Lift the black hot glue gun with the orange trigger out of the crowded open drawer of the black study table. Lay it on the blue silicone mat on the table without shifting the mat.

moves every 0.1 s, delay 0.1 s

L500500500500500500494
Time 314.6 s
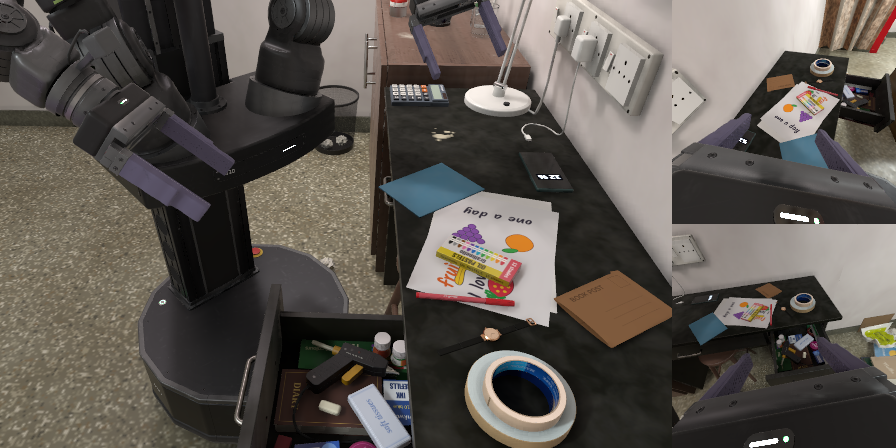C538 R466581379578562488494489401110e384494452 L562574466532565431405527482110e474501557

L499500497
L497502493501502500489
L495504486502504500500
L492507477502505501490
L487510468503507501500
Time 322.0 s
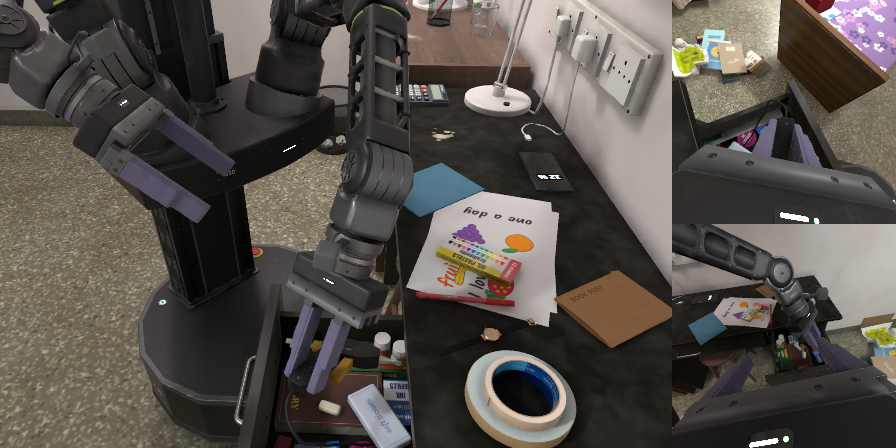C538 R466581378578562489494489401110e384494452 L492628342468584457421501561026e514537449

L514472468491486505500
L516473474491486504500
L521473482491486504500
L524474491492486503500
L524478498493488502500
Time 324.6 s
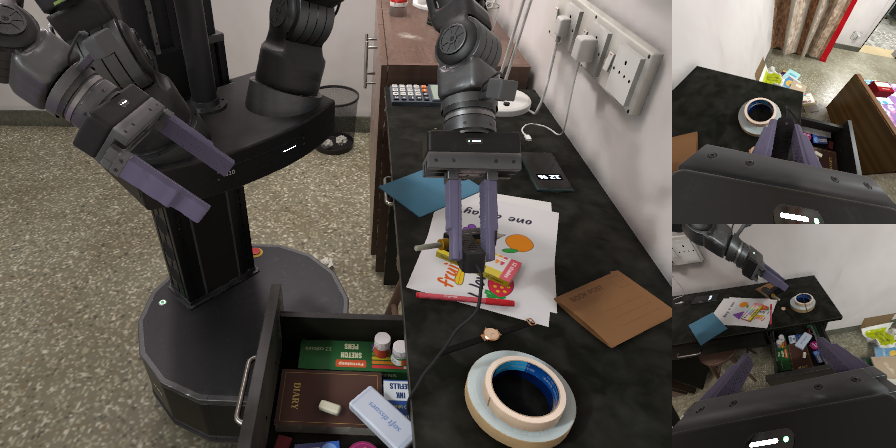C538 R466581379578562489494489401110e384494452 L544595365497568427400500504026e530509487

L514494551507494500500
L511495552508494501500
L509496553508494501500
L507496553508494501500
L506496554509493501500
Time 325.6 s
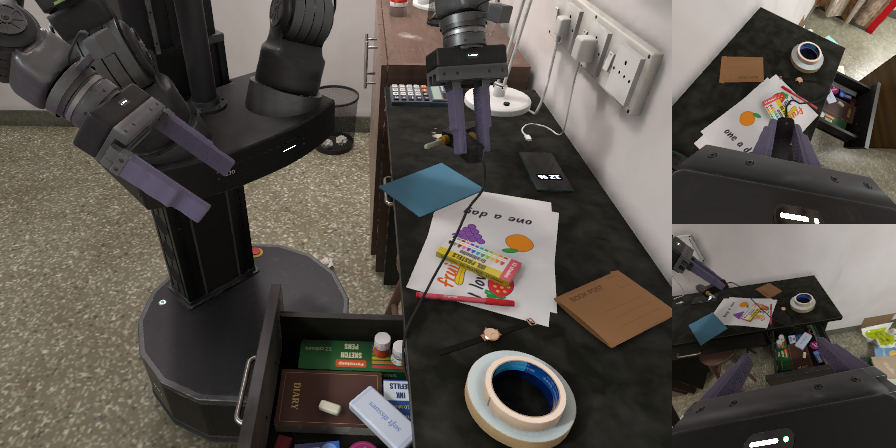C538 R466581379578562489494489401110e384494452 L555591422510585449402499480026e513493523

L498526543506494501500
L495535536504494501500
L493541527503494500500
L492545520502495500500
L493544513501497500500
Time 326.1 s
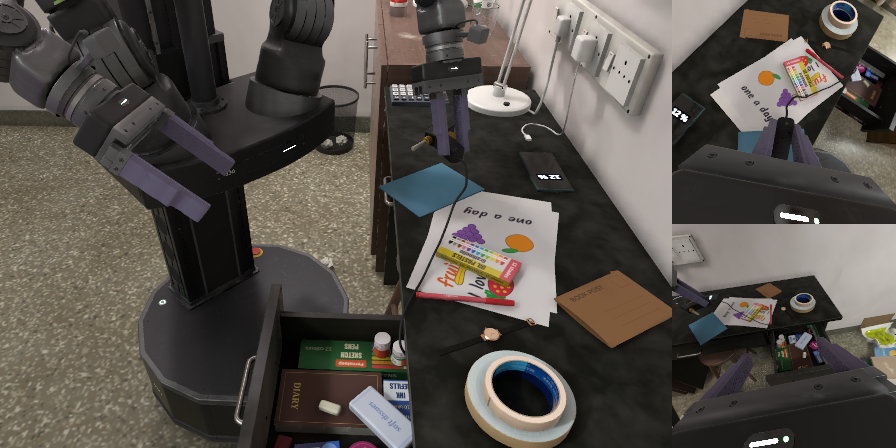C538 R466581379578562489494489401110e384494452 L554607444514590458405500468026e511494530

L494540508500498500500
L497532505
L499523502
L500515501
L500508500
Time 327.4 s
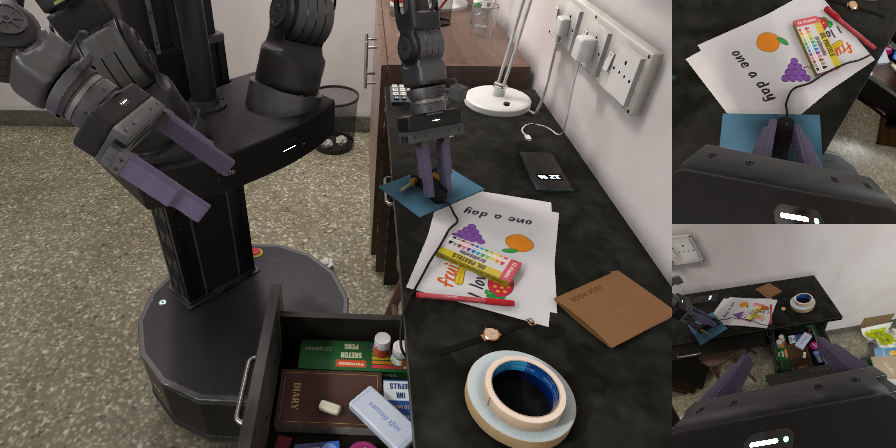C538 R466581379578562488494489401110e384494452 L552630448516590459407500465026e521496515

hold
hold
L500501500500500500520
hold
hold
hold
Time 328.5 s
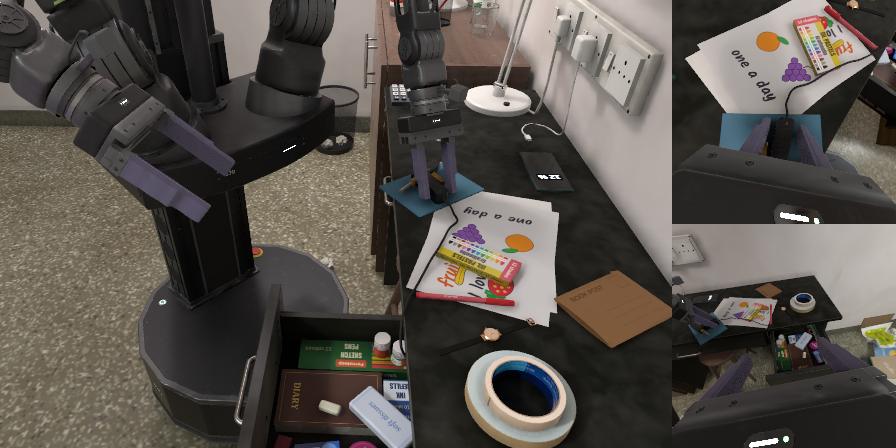C538 R466581379578562489494489401110e384494452 L552630448516590459407500464046e521497514

L499485502
L499478502
L499472503
L498469504
L498471504
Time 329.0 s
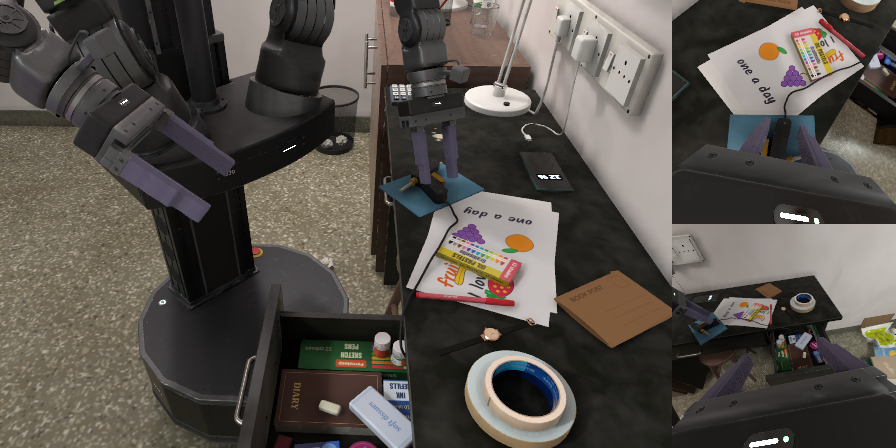C538 R466581379578562489494489401110e384494452 L551620449516590459407500464046e515494524

L499476504
L499484502
L499491501
L500495500
L500498500
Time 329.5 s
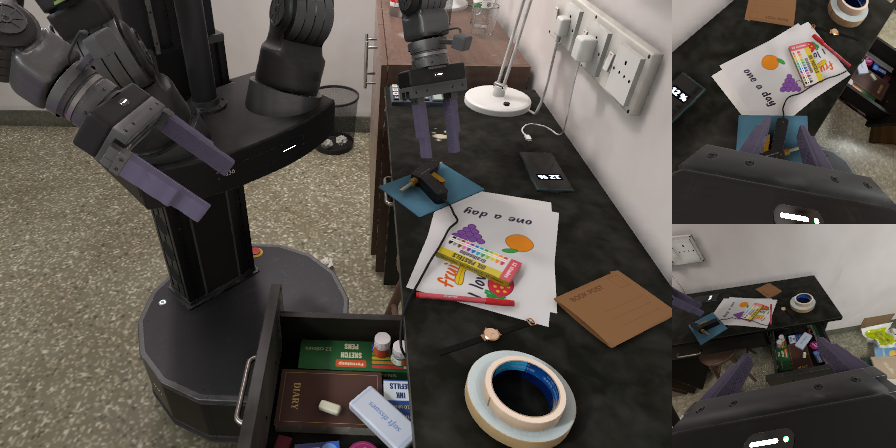C538 R466581379578562489494489401110e384494452 L551609450516590459407500464046e508494535

hold
hold
hold
hold
hold
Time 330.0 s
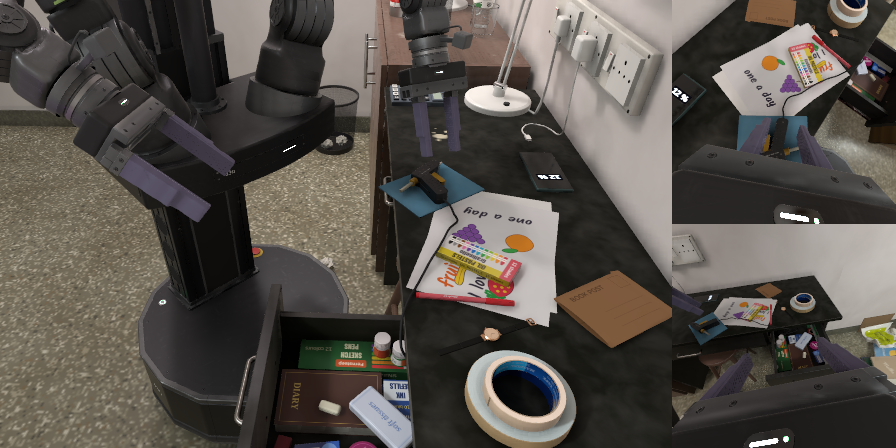C538 R466581379578562488494489401110e384494452 L551609450516590459407500464046e508494535

hold
hold
hold
hold
hold
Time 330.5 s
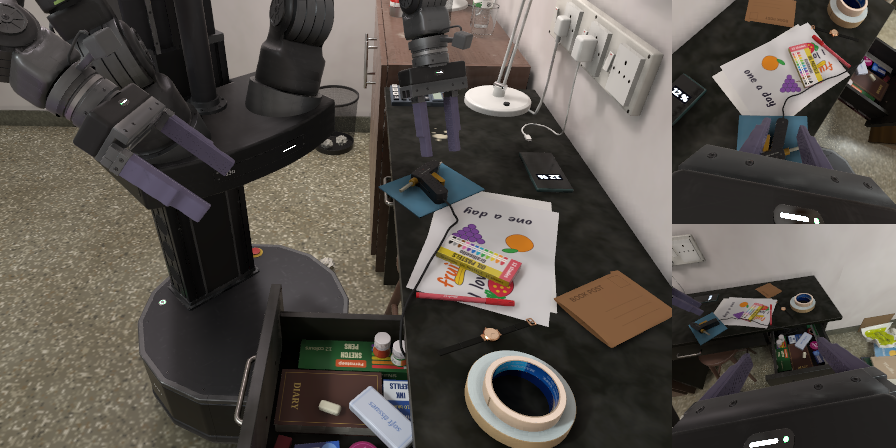C538 R466581379578562488494489401110e384494452 L551609450516590459407500464046e508494535

done
